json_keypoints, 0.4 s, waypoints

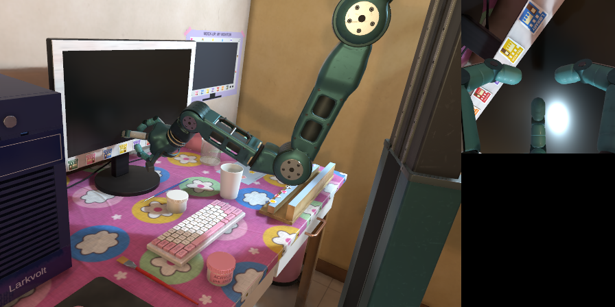R 610 -93 198, 94 -31 -18, 21 6 98, 43, tips 0 -30 136, 26 15 137, -26 15 137. Base. Camera 188 798 548, 14 -92 -36, -98 -19 11
{"arm": {"points": [497.3, -55.9, 219.7, 603.0, -94.5, 167.5, 616.1, -90.5, 228.8], "thumb": [0.0, -29.6, 136.2], "index": [25.9, 14.9, 137.1], "middle": [-25.7, 14.8, 136.6]}, "base": [0.0, 0.0, 0.000]}

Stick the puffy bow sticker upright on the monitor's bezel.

{"arm": {"points": [425.0, -145.5, 253.5, 516.1, -181.9, 177.7, 544.4, -171.3, 232.3], "thumb": [0.0, -29.5, 136.0], "index": [25.4, 15.1, 137.0], "middle": [-25.8, 14.9, 136.3]}, "base": [-0.1, 0.0, 0.000]}
